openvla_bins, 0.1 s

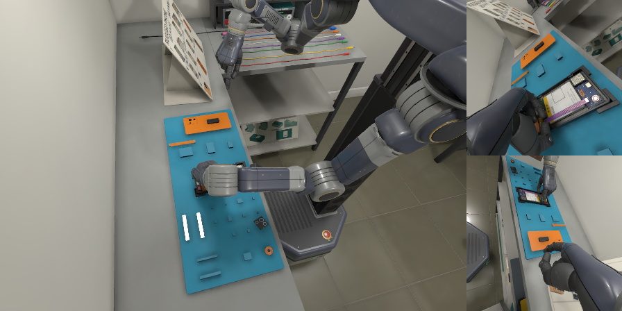R 1 -300 928, 5 43 90, -51 79 -35, 0, tips 33 78 94, 28 109 121, 5 40 64, -10 37 59, -22 38 55. L -67 95 792, -8 62 78, 36 75 -56, 2, tips 18 -34 105, 19 -57 108, 6 -44 69, -10 -41 62, -21 -40 55. Base. Camera 1518, 5 -57 -82

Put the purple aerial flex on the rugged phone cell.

128 128 128 128 128 128 0 128 128 128 128 128 128 128 128 128 128 128 128 128 128 128 128 128 128 128 128 128 15 128 128 128 128 128 128 128 128 128 128 128 128 128 128 128 128 128 128
